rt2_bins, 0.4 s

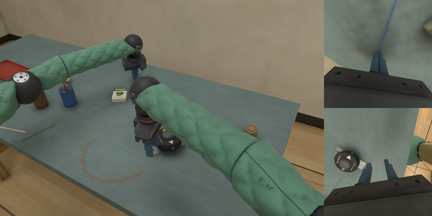R 494 -401 131, 0 0 -100, -99 12 0, 36. L 1068 -139 16, 21 15 -97, -57 82 0, 0. Camera -53 -599 742, 76 22 -62, 24 -97 -5

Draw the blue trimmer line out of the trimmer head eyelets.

0 122 149 106 128 127 184 171 128 128 128 128 128 128 254
